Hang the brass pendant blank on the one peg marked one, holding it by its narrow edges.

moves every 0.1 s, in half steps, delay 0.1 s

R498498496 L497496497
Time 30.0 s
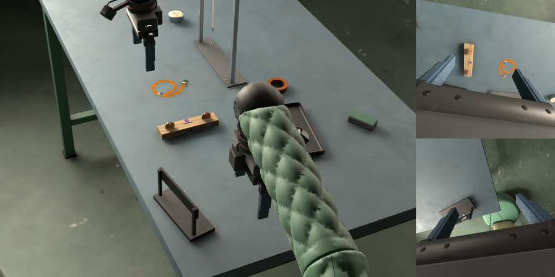C542 R528746488500600500532500405110e550706365 L468740597500600500468500595110e343700607

R500496494 L502502495500510500500
R502496488 L509510490500524500494
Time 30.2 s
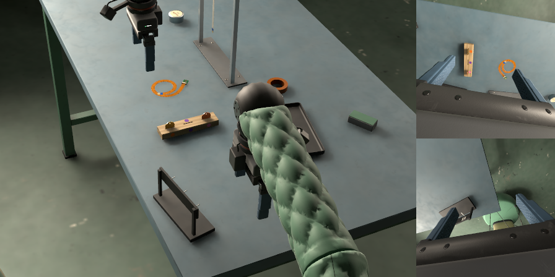C542 R528746488500600500532500405110e550706364 L468740597500600500469500595110e343701607

R506498478 L513518486500534500500
R507498466 L517520484500536500491
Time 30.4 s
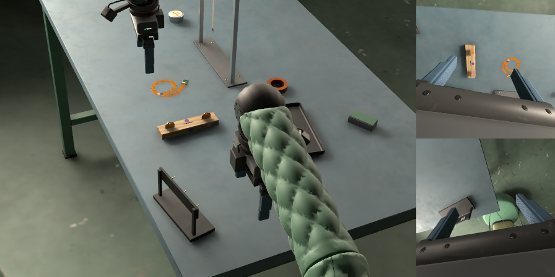C542 R528746486500600500532500405110e550706364 L470742596500600500480500598104e344700607

R513496458 L517522484500536500500
R516496450 L515522485502536499492
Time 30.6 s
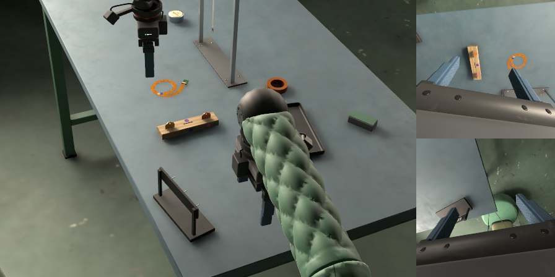C542 R529746483500600500532500405110e550707360 L472744594499600500493500600095e346700608

R514498446 L516522487501536497500
R517498443 L514524487500536500492
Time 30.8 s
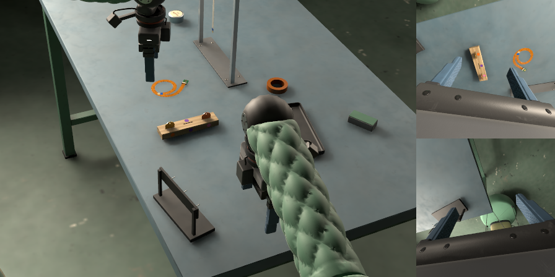C542 R531746477500600500532500405110e550707355 L474747593500600500506500600087e348699608

R517498443e495508452 L514524487500536500500
R516498445e494506455 L514524487500536500491
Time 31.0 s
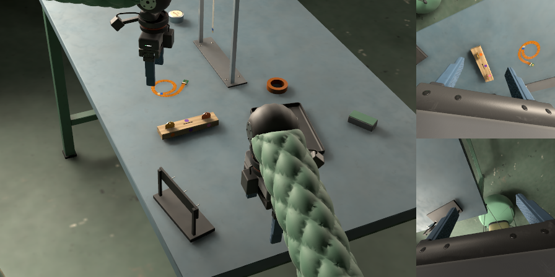C542 R533746471500600500532500405110e550709349 L476750592500600500520500598079e350698608

R516496450 L512524488499536498500
R514496455 L512526488499538498492
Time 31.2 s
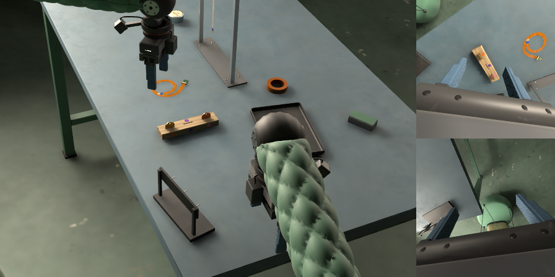C542 R535746467500600500532500405110e549709343 L477752591500600500530500595070e352698609

R507498466 L512526488500536500500
R505498476 L512528488500536500491
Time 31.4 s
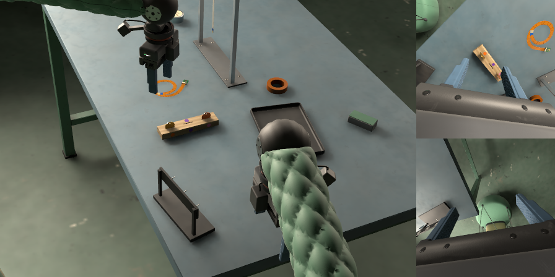C542 R536746463500600500532500405110e548710338 L478755590500600500543500590062e353699609

R505498485 L511526489500536500500
L509526490502536499492
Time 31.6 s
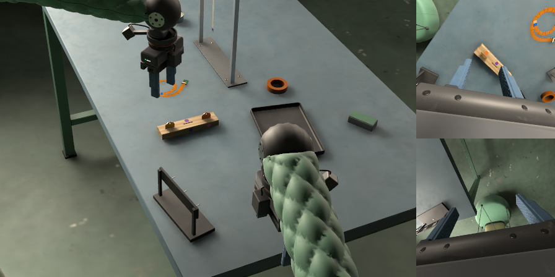C542 R537746460500600500532500405110e547710336 L480760589500600500558500582053e355698609

L508526492502536499500
R497496497 L505530491500538500496
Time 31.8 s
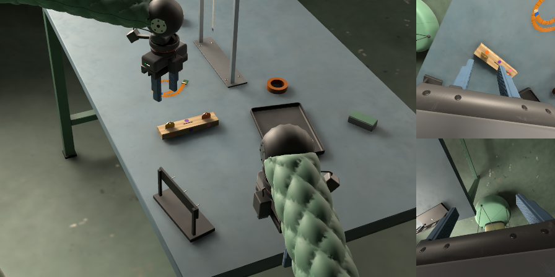C542 R537746459500600500532500405110e547710335 L481762588500600500566500575045e357698610

L505530491499538498500
L504528494499536498500
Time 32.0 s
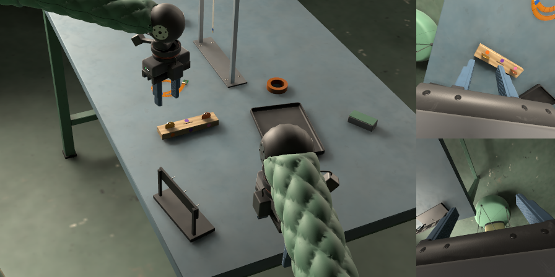C542 R537746459500600500532500405110e547710335 L482767587500600500578500562041e358698610

L502528495500534500500
L502528495500530500500
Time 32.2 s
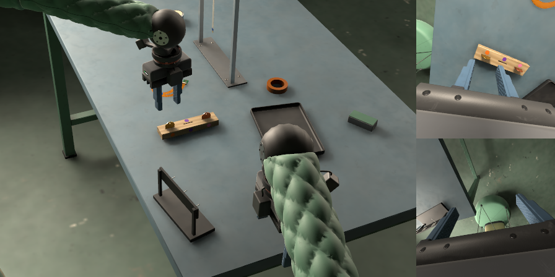C542 R537746459500600500532500405110e547710335 L483769587500600500584500554041e359700610

L500524496500522500500
L499520498
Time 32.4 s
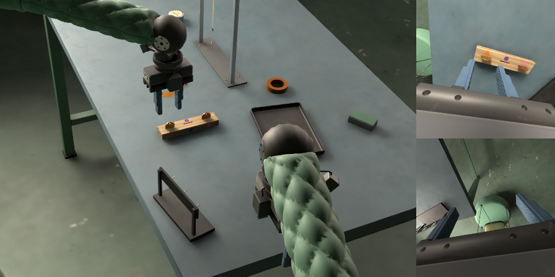C542 R537746459500600500532500405110e547710335 L483774587500600500591500542041e360700611

L497512499
L497508499
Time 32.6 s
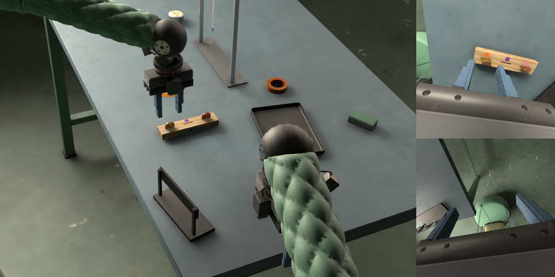C542 R537746459500600499532500405110e547710335 L483775587500600500592500540041e360701611

hold
hold
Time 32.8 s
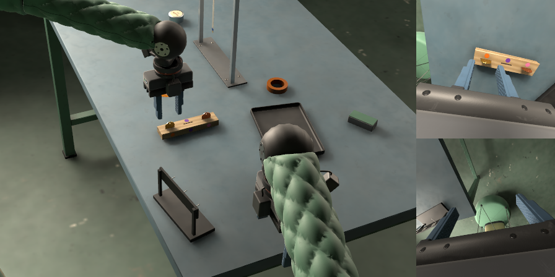C542 R537746459500600499532500405110e547710335 L483777587500600500592500540041e360701611

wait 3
R498496496 L496494495
R498496494
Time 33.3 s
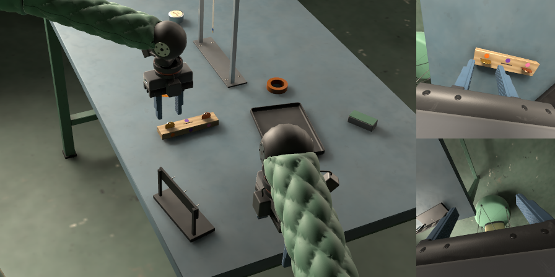C542 R537746459500600500532500405110e547710335 L483777587500600500592500540041e361701611

hold
hold
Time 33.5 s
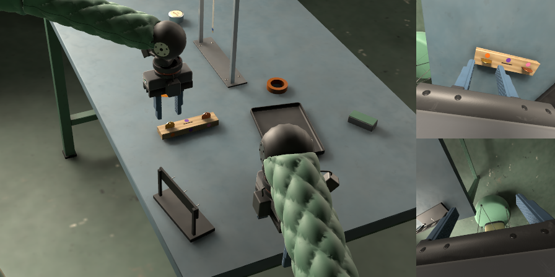C542 R537746459500600500532500405110e547710335 L483776586500600500592500540041e360702611

hold
L499506503
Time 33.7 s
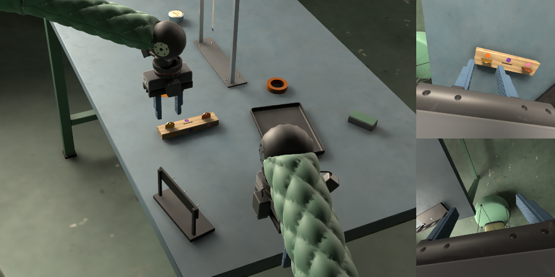C542 R537746459500600500532500405110e547710335 L483776586500600500592500540041e360701611

L500518504
L502528504
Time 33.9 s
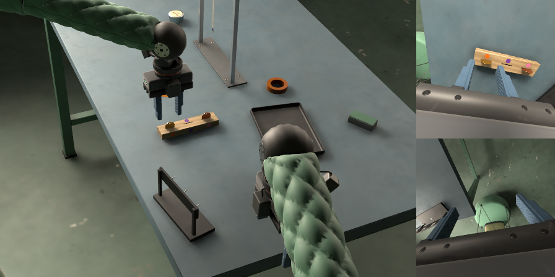C542 R537746459500600500532500405110e547710335 L483778587500600500592500540041e360702611

L501532502
L500526500
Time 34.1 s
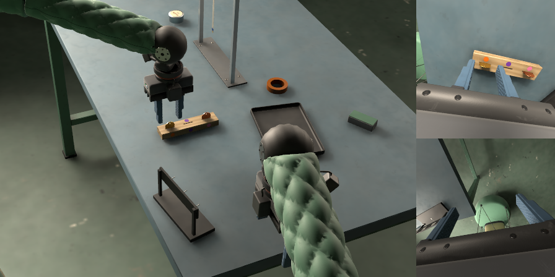C542 R537746459500600499532500405110e547710335 L484780587500600500592500540041e361702611

L497518499
L497510497
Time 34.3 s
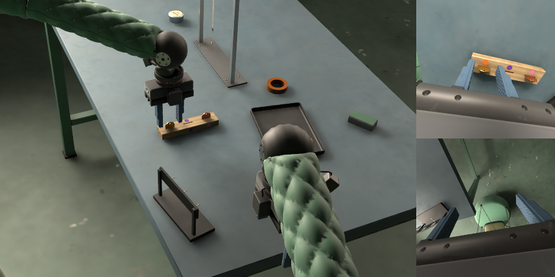C542 R537746459500600499532500405110e547710335 L484784588500600500592500540041e362702612

L497504497
L499500498
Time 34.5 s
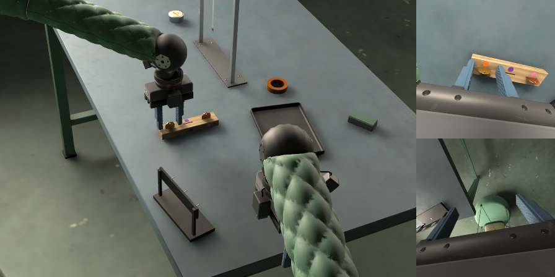C542 R537746459500600499532500405110e547710335 L484786588500600500592500540041e362703612

hold
L499496498502500499494
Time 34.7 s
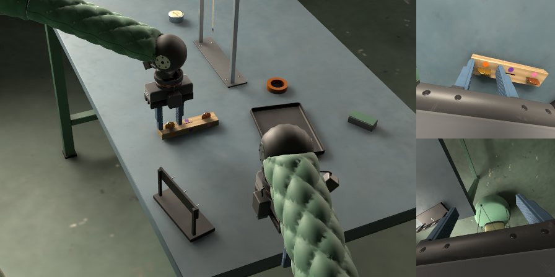C542 R537746459500600500532500405110e547710335 L484786588500600500592500540041e362703612

hold
L497496499500500500500
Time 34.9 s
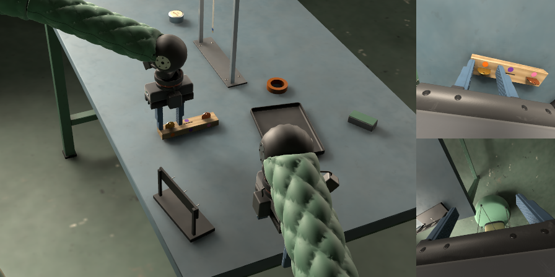C542 R537746459500600500532500405110e547710335 L484786588500600500592500540039e362703612

L497496499500500500494
hold
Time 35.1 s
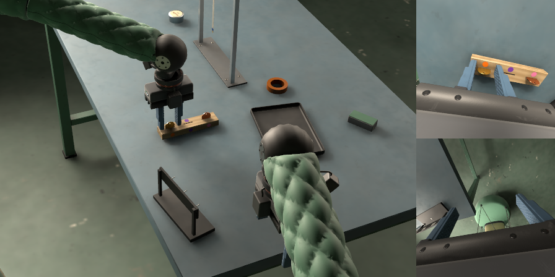C542 R537746459500600500532500405110e547710335 L484786588500600500592500540035e362703612

L497496497500500500494
hold
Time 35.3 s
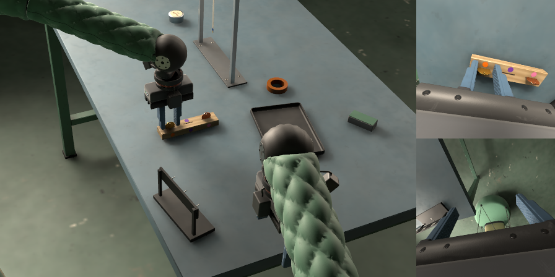C542 R537746459500600499532500405110e547710335 L484786588500600500592500540024e362703612

L499496498500500500494
L499496498
